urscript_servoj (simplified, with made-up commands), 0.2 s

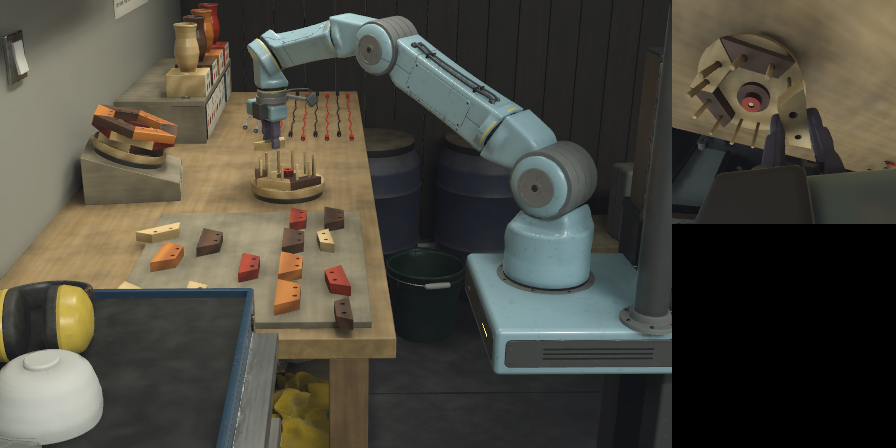R joints 42 57 -3 49 -25 89 -107, 560 -464 105, -2 0 -100, 60 -80 -1, 23. Torso joints 498. Camera 429 1436 603, 0 -94 -34, -100 0 0
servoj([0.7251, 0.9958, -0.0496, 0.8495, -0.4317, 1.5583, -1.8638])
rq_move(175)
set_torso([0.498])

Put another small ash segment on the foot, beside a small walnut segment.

servoj([0.7220, 0.9955, -0.0498, 0.8665, -0.4255, 1.5295, -1.8484])
rq_move(255)
